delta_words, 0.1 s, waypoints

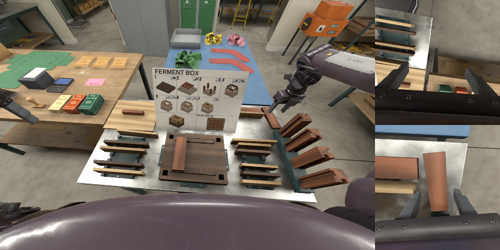R 475 502 442, 0 100 0, 100 0 6, 62. L -502 282 216, 0 100 0, -100 0 0, 110. Base. Head 0 55. Camera 572, 0 82 57, 100 0 0

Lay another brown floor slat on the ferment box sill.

R down 10 L right 0 B500500500 E505500
